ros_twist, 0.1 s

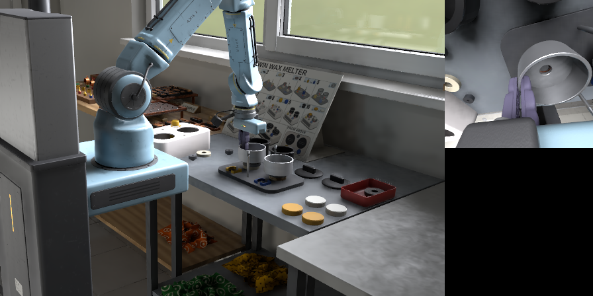R 469 14 73, 0 0 -100, -1 -100 0, 3. Base. Camera -598 -1191 556, 61 74 -29, 78 -63 2

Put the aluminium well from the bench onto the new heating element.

twist: {linear: {x: 0.000, y: -0.001, z: -0.024}, angular: {x: 0.00, y: 0.00, z: 0.00}}
gripper: {position: 0.000}
cmd_vel: {linear: {x: 0.000, y: 0.000}, angular: {z: 0.00}}
